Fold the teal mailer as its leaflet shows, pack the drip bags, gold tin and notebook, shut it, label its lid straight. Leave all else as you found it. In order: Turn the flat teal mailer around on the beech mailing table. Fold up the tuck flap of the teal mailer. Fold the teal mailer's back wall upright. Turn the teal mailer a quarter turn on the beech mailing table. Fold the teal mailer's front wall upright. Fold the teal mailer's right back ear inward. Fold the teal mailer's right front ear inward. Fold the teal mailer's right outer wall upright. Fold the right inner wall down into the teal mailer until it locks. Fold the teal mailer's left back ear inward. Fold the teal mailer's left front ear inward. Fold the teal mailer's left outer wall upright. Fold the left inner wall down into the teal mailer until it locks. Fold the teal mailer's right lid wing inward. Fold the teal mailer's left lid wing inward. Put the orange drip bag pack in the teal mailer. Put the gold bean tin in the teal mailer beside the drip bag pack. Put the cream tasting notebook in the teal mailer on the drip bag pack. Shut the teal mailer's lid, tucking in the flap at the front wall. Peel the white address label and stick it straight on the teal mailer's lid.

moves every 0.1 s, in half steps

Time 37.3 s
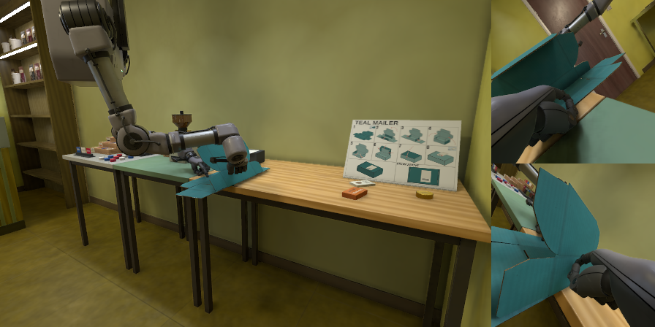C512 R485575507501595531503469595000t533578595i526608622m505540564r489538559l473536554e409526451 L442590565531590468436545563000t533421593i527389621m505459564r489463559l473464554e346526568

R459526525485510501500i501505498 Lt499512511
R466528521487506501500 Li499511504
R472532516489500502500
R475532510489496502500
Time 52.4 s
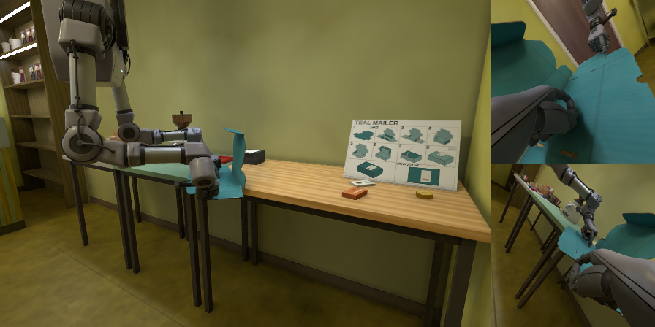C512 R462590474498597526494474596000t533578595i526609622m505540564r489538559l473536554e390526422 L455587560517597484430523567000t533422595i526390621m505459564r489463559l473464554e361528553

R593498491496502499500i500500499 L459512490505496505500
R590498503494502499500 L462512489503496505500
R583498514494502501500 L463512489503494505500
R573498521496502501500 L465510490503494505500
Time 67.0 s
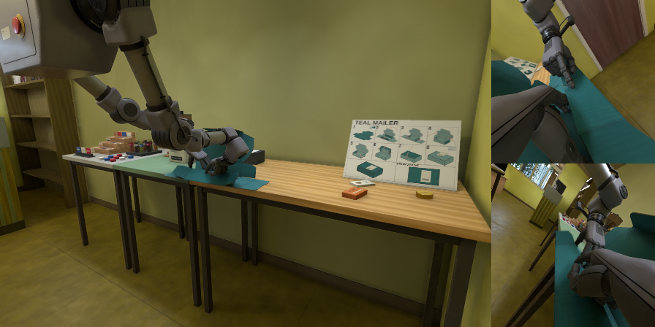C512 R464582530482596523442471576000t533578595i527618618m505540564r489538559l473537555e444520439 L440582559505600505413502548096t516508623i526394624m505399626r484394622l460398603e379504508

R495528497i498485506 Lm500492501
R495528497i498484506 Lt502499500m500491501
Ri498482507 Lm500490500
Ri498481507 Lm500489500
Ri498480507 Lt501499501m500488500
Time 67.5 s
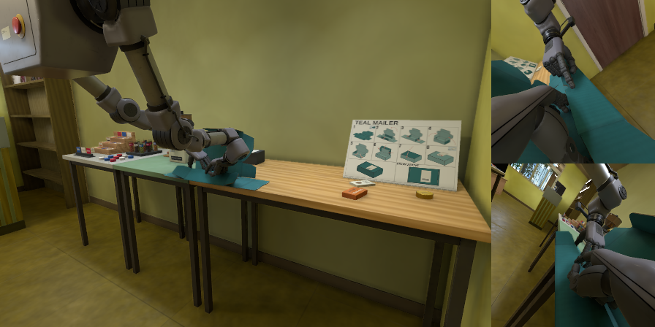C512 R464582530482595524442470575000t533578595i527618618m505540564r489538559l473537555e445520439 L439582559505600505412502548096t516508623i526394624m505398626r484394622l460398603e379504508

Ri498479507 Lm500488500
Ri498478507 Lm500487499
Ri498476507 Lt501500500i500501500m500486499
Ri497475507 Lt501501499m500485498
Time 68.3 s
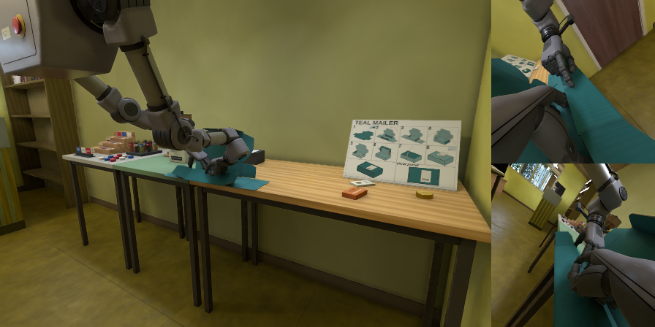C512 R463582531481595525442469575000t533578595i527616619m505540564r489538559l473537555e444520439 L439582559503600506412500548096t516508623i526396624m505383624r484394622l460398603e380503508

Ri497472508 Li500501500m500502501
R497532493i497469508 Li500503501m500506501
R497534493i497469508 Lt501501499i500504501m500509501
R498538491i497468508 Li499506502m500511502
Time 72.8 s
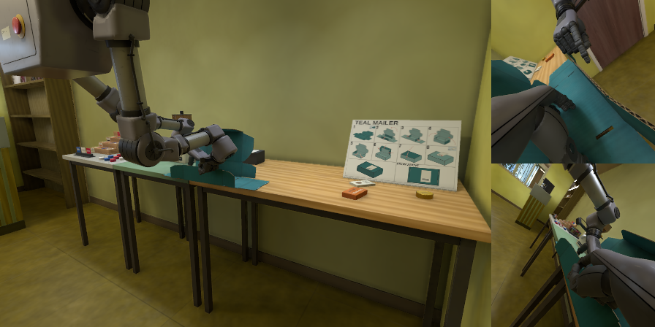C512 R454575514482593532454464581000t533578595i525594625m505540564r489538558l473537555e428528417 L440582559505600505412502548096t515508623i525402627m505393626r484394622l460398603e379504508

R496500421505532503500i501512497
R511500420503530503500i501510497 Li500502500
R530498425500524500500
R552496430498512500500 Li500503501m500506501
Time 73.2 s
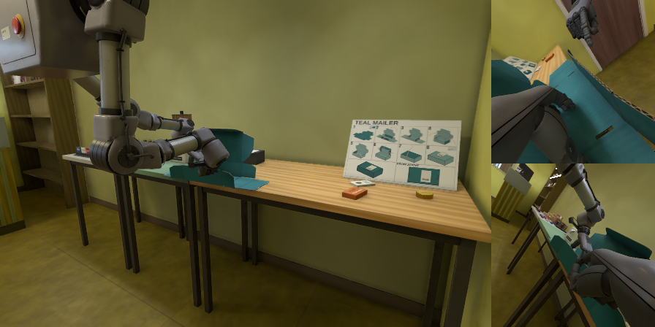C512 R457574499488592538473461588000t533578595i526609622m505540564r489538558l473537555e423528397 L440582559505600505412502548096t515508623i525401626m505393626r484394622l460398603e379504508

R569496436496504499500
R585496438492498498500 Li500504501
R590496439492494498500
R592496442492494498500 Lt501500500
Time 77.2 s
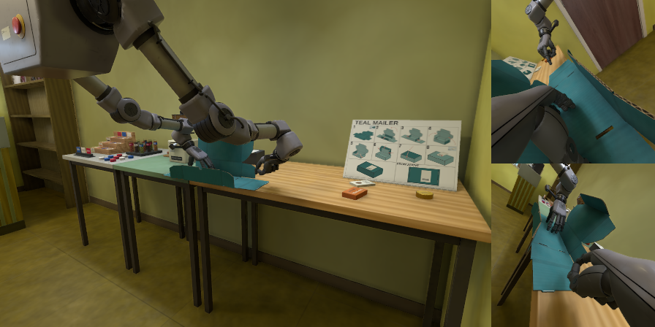C512 R518576507489596524460474588000t533578595i526610621m505540564r489538558l473537555e477512424 L440582559505600505413502549096t516509622i525401626m505394625r484394622l460398603e379503508

hold
Li500505501
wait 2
Li499506502
hold
Li499506501
hold
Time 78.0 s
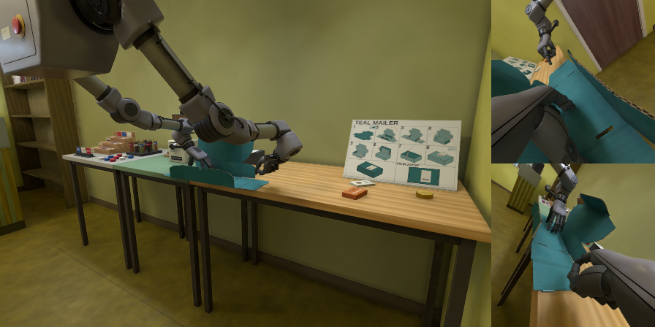C512 R518576507489596524460474588000t533578595i526610621m505540564r489538558l473537555e477512424 L440582559505600505413502549096t516509622i525402627m505394625r484394622l460398603e379503508

Li500503500
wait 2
Li500505501
hold
Li499506502
hold
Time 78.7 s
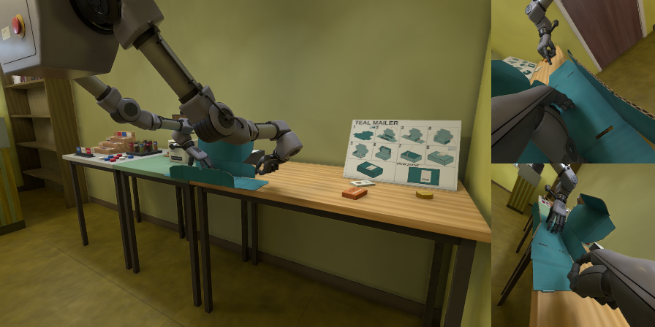C512 R518576507489596524460474588000t533578595i526610621m505540564r489538558l473537555e477512424 L440582559505600505413502549096t516509622i525401626m505394625r484394622l460398603e379503508

Li499506501
Li500505501
Li500503500m500504501
hold
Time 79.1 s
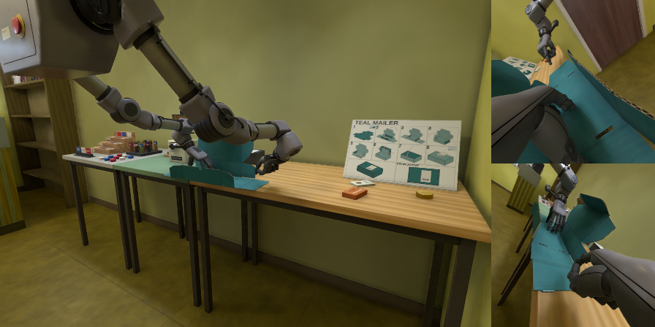C512 R518576507489596524460474588000t533578595i526610621m505540564r489538558l473537555e477512424 L440582559505600504413502549096t516509622i525401626m505394625r484394622l460398603e379503508

hold
R498508508500506500500
R501514523500512500500 Li500504501
R502520542502522500500 Li499505501
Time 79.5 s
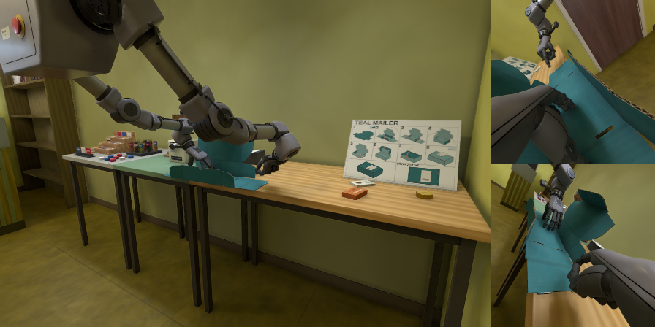C512 R519577510490596525465473590000t533578595i526610621m505540564r489538558l473537555e477512427 L440582559505600505413502549096t516509622i525401626m505394625r484394622l460398603e379503508

R504526552502530500500
R503534558504532501500 Lt501499501i499506501
R502536552504528501500 L487524487
R500538535502520499500 L487522487i499507502
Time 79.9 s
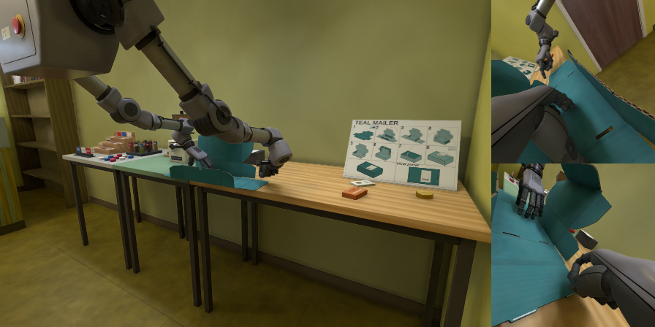C512 R520584523495596529485471594000t533578595i526610621m505540564r489538558l473537555e475510436 L440582559505600504413502549096t516509623i525401626m505394625r484394622l460398603e379503508

R498538516500512498500 L486520489
R494532499 L488518491i499508502
R494522490 L490516491i499507501
R491514486 L489514493i499506501
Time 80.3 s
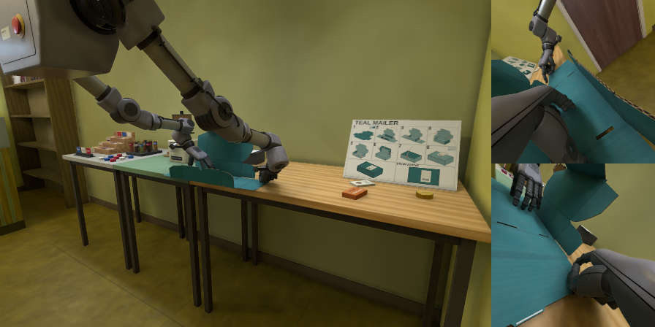C512 R519589523496596529488470595000t533578595i527612620m505540564r489538558l473537555e475507441 L440582558504600504413502549095t516509623i525402626m505395625r484394622l460398603e379503508

R491508486 L489514493i500505501m500503501
R489506485i500497501
R493506488498502500500i500495502 L490514491503502507500m500502501
R491506486 L488514491
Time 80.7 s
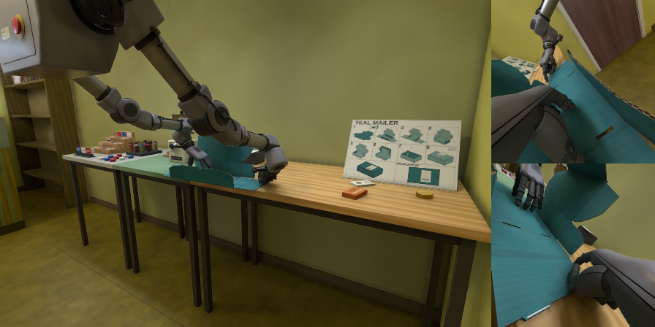C512 R518589522497595530489470595000t533578595i527613620m505540564r489538558l473537555e473510438 L439582558504600505413501549095t516508623i525402626m505395625r484394622l460398603e379504508

R490506483i499494502 L486514489501504504500t499502500i500504501
R489506479498502501500i499494502 L487514487t499504500
R489506479498504501500i499493503 L487514487501504506500i500503500
R487506476498504500500 L487514487501504506500
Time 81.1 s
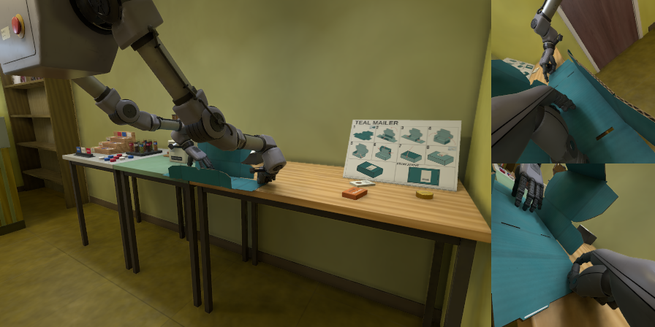C512 R517589519497595530491470595000t533578595i527613620m505540564r489538558l473537555e470514433 L438581557504600505414501551096t516512623i525402626m505395626r484394622l460398603e379505507

R487506476i499493503 L487514487501504506500i500502500m500501500
R487506478498502500500i499492503 L487514487501504504500i500503501
R488506481498502500500 L489514487501504504500i500504501
R490508483
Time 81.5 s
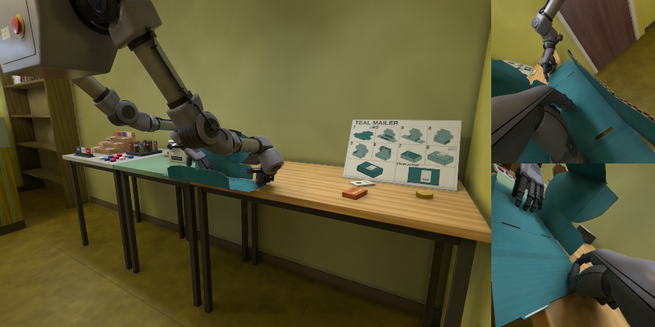C512 R515589516498595530493470595000t533578595i527612621m505540564r489538558l473537555e467518427 L438582556504600504415501553096t516512623i525402626m505394625r484394622l460398603e378506506

R493508486 L490514489501502506500i500503501
R497506493498500501500i499492502
R500504500 L492516490m500501501
R505500505 L492518490i500503500
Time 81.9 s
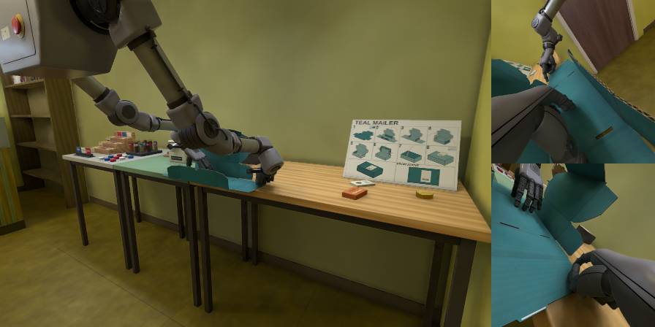C512 R515589516497595530493470595000t533578595i526609621m505540564r489538558l473537555e467518427 L437582556504600504415501553096t516512623i525402627m505394625r484394622l460398603e378506506

R510492511i499493502 L492520490i500502500m500501501
R512484511i499494502 L492522490
R508476510i500498501 L492524490
R505476505i500504499 L492526490
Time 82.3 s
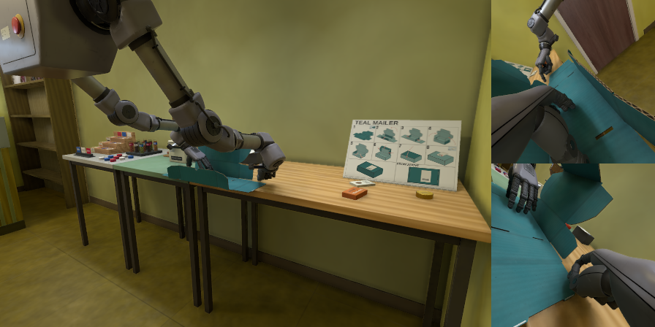C512 R517585519498596529493470595000t533578595i526603623m505540564r489538558l473537555e468516429 L437582556505600504416502554096t516512623i525401626m505394625r484394622l460398603e378506506

R502482500i501506498 Lt499500500
R500490498i501506498 Li500503501
Lt499500500
Lm500500501
hold
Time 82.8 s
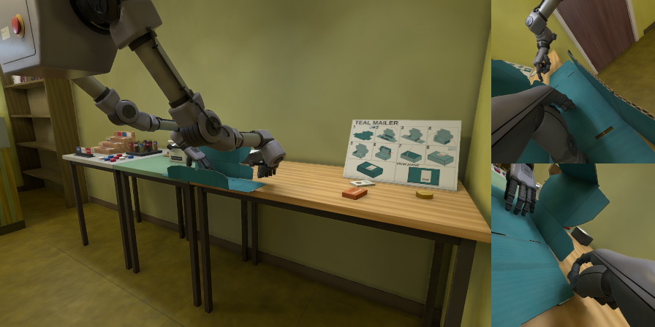C512 R517583519498596529493471595000t533578595i526610621m505540564r489538558l473537555e468517429 L437582556505600503416503554096t515512623i525402626m505394625r484394622l460398603e378505506

hold
hold
R501500496 Li500502500m500500501
R503500497 Lt499501500m500499500
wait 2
Li500504501
L493526488
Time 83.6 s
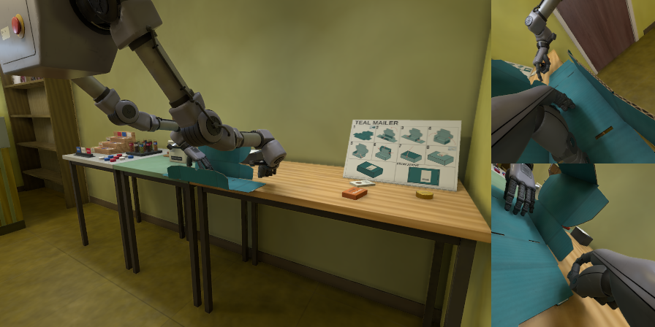C512 R518582519498596529493471595000t533578595i526610621m505540564r489538558l473537555e468516429 L437582556505600503416502554096t515512623i525401626m505394625r484394622l460398603e378505506

R500500500498498500500 Li500505501
R504496507496494499500
R508494518492490498500
R508494529490490500500 Li499506502
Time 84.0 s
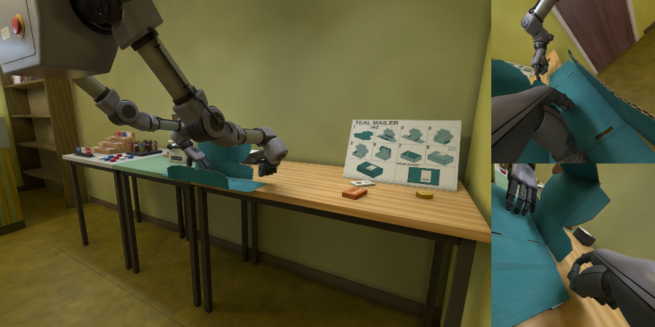C512 R519581522497597526488474596000t533578595i526610621m505540564r489538558l473537555e470514433 L437582556505600503416503554096t515512623i525402626m505394625r484394622l460398603e378505506

R500496535492490500500 Lt499501500
R491498537494490499500 Li499505501
R483504529496490499500
R475506517498486500500 Li500503500
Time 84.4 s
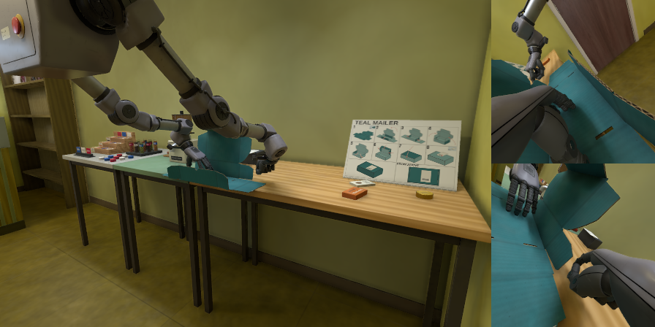C512 R517581530495597522481477596000t533578595i526610621m505540564r489538558l473537555e473506445 L437582556505600503416503554096t515512623i525401626m505394625r484394622l460398603e378505506

R474502496500480500500
R473500477502474500500 L491526487504500507500
R474496461504474501500
R469494449505476503500 L493526488i499505502m500499501
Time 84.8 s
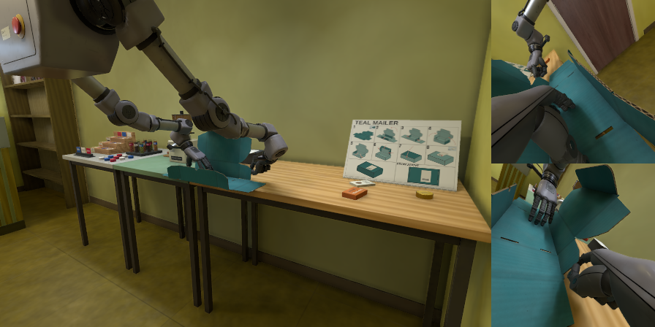C512 R511580525492597523465475590000t533578595i526610621m505540564r489538558l473537555e473507443 L437582556505600504416503554096t515512623i525401626m505394625r484394622l460398603e378506506

R458496451505484503500
R445496462507494504500
R431498478507504506500 Li500503500
R428502491505512503500 Li500501500
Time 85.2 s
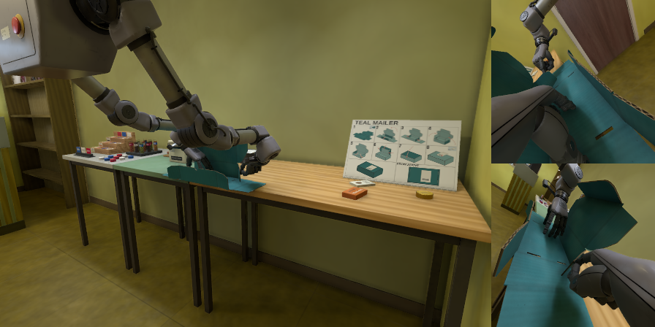C512 R499579519489596527463471588000t533578595i526609622m505540564r489538558l473537555e465517430 L438582556506600504416503554096t515513623i525403627m505394625r484394622l460398603e378506506

R429506506501520502500 Li500499499
R431510521500526500500 Li500497499
R441512531500526500500 Lt499499500i501495498
R452514536498524500500 Li501494498m500497501
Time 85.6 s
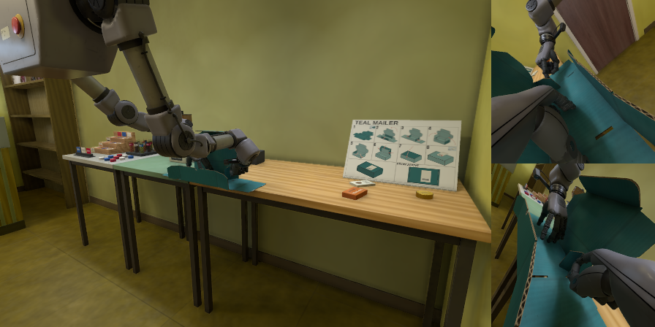C512 R486581524493595529480470593000t533578595i526609621m505540564r489538558l473537555e449524427 L437582556506600504416503554096t515513623i525402627m505394625r484394622l460398603e378506506

R467512535498520500500i500502500 Li501493498
R479510528500512500500 Li501492497m500498501
R490506516500506500500 Li501491497
R497504505i500502499 Li501491497
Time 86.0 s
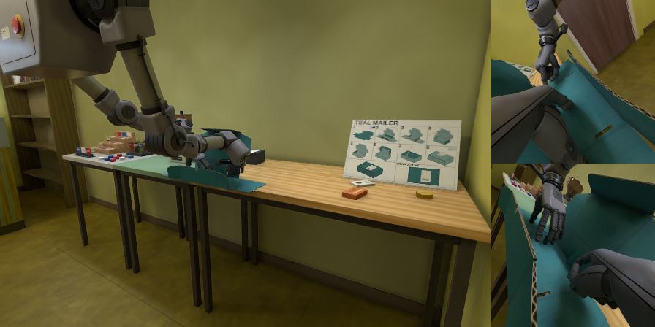C512 R482583530495596529487470595000t533578595i526610622m505540564r489538558l473537555e442524431 L437582556505600504416502554096t515512623i526398625m505393625r484394622l460398603e378506506

Ri500501499 Li501491496m500500501
hold
Lt499499500i500499500
Li500501500
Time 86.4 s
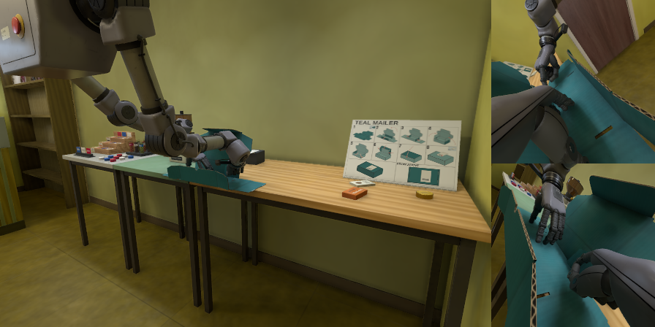C512 R482583530496596529487470595000t533578595i527611621m505540564r489538558l473537555e442524432 L437582556506600505416502554096t515512623i526393624m505393624r484394622l460398603e378506506

Lt499498500m500500502
Lt499497500
Lt499495500
Lt499496501
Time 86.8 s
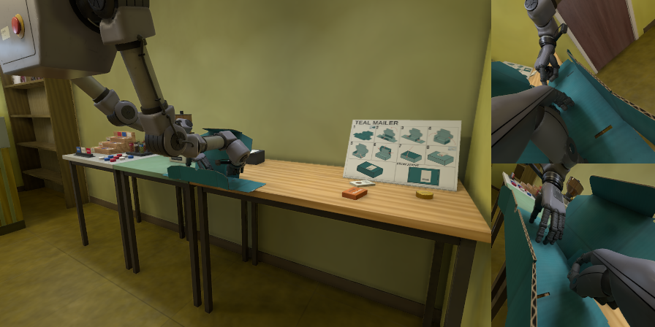C512 R482583530495596529487470595000t533578595i527611621m505540564r489538558l473537555e442524432 L437582556505600505416502554096t515512622i526394624m505392625r484394622l460398603e378506506

hold
hold
Lt500496501m500502503
Ri500499500
R504500493
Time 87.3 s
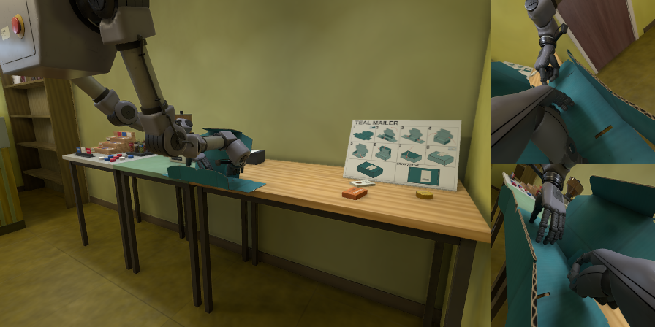C512 R482583530495596529487470595000t533578595i527611621m505540564r489538558l473537555e442524432 L437582556506600505416502554096t515511623i526394624m505392625r484394622l460398603e378506506

R509500481500496500500
R516500467500490500500i500500501 Lm500503502
R530498454500482500500
R537498441502480500500
